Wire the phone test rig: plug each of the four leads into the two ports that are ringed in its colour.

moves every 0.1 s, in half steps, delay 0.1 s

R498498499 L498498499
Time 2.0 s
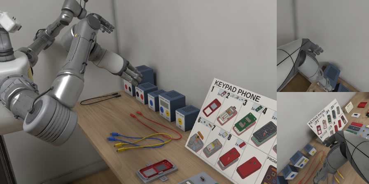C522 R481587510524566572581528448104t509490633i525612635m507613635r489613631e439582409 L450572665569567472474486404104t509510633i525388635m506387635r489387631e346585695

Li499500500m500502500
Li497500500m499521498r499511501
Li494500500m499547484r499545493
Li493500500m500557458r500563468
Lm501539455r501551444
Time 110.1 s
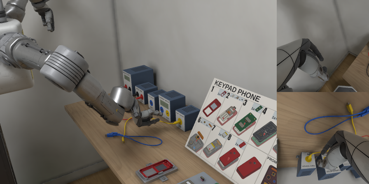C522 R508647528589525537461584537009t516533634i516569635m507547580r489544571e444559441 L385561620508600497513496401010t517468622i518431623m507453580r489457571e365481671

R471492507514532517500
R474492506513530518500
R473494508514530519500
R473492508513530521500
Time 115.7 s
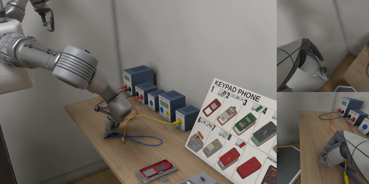C522 R451665532458591503510501600000t517541635i517560636m507547580r489543572e450560447 L385561620508600497513496401010t517468622i518431623m507453580r489457571e365481671

Rt501508497i501492497m500500498r500500498
Rt501513495i502488495m500500496r500500497
R497502498502496501500t501515495i502487495r500500497
R496500491502488501500t501514495i502487495m500500497r500500497
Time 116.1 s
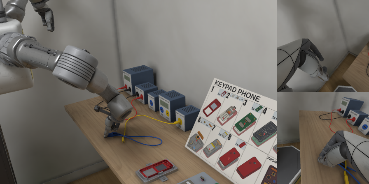C522 R451666532458591503509501600000t517543634i518558635m507547577r489543569e450560447 L385561620508600497513496401010t517468622i518431623m507453580r489457571e365481671

R496500482500478500500t501514495m500500497r500500497e508502507
R497500476500472500500t501513496m500500497r500500497
R500500475500470500500t501512496m500500497r500500497
R498500478499476502500t501512495i503486494m500500497r500501497
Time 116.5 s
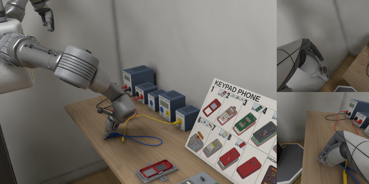C522 R451666528458591496491500600000t517544634i517559636m507547573r489543565e451561447 L385561620508600497513496401010t517468622i518431623m507453580r489457571e366481671

R499500486500484500500t500506498i501493498m500500499r500500499
R498500492500492500500t500499500i499500500m500500502r500500502
Ri499500500
Rt500499500i500500499
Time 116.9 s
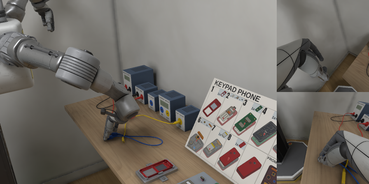C522 R451665526458591493484500599000t517542634i517561636m507547574r489544565e452561448 L385561620508600497513496401010t517468622i518431623m507453580r489457571e366481671

Rt500499500i500500499
Ri500501500
Rt499494500i499504500
Rt498491500i499506500m500500502r500500503
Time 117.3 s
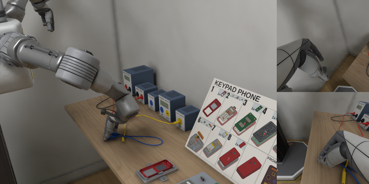C522 R451666526458591493484500599000t517542634i517562635m507547574r489544566e452562448 L385561620508600497513496401010t517468622i518431623m507453580r489457571e366481671

Rt498490501i499507500r500500504
Rt498491501i499506500m500500502r500500504
R506500501498500503500m500500502
R521502503498500508500t499496501m499500504r500500502
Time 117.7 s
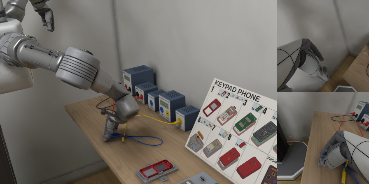C522 R451666526457590493484500599006t516535633i516568635m507547577r489544570e452562448 L385561620508600497513496401010t517468622i518431623m507453580r489457571e366481671

R529502505499500511500t500505499i501494499m500500502r500500499
R527502506499500511500t501512497i502488497m500500497r500500497
R516502504498500508500t501513496i502486496
R505500503t500509497m500500497r500500497
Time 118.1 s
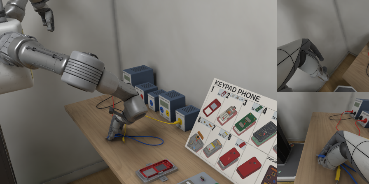C522 R456666526451587491484501599000t517542632i518561634m507548576r489544568e455565451 L386561620508600497512496401010t517468622i518431623m507453580r489457571e366481671

Rt500506499i501494498m500500497r500500497
Rt500507498i501493497m500500497r500500497
Rt500507498m500500497r500501497
Rt500507498i501492498m500500497r500501497
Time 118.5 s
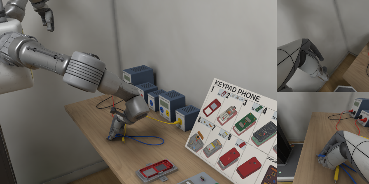C522 R457666526451587491484501599000t517542632i517561633m507548573r489544564e455565451 L385561620508600497513496401010t517468622i518431623m507453580r489457571e366481671

Rt500506498i501493498m500500497r500501497
Rt500505499i501494499m500500497r500501497
Rt500504499i501495498m500501497
R499500497t500508498i502491497r500501499
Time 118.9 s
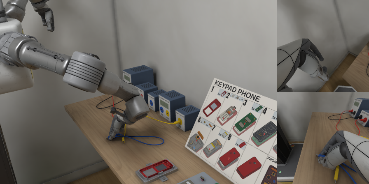C522 R457666527451587491484501599000t517542633i518562634m507548569r489545561e455565451 L385561620508600497513496401010t517468622i518431623m507453580r489457571e366481671

R499500493t500507498i501493497
Rt500502499i500497499m500499501
Rt500499500i499500500r500499500
Rt500498500
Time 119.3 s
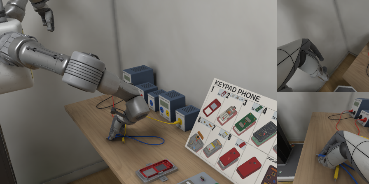C522 R457666526451587491484501599000t517542633i517563634m507548569r489546560e454565451 L385561620508600497513496401010t517468622i518431623m507453580r489457571e366481671

Rt500498500i500501500
R498500499
Rt500497500i500503500
Rt499496500i499504500
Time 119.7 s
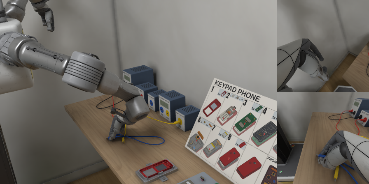C522 R457666526451587491484501599000t517540632i518563634m507548569r489545560e454565451 L385561620508600497512496401010t517468622i518431623m507453580r489457571e366481671

Rt499495501
Ri499504501
Rt499496501i500503501
R504500500
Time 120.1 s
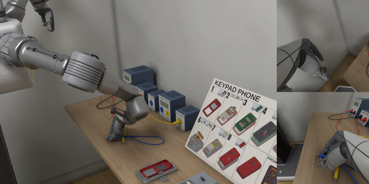C522 R457666526451587491484501599003t517538632i517566634m507548569r489545560e454565451 L385561620508600497513496401010t517468622i518431623m507453580r489457571e366481671

R512500502
hold
R503500502
hold
